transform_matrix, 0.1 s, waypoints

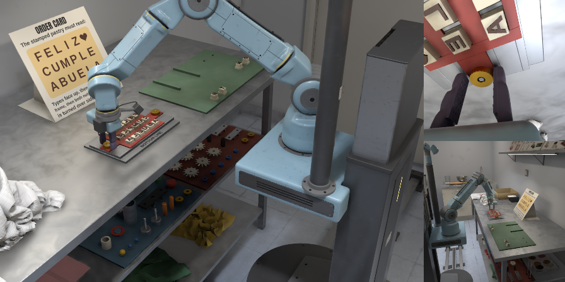R 493 370 886, -1 2 -100, -99 15 1, 35. Base. Camera -457 1304 1739, 46 -70 -55, -84 -54 -1
matrix: -0.151 -0.988 -0.011 0.493 -0.988 0.151 0.018 0.370 -0.016 0.013 -1.000 0.886; gripper: 0.035
base: 0.000 0.000 0.000

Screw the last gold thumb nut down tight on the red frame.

matrix: 0.665 -0.747 -0.019 0.497 -0.747 -0.665 0.001 0.356 -0.014 0.013 -1.000 0.886
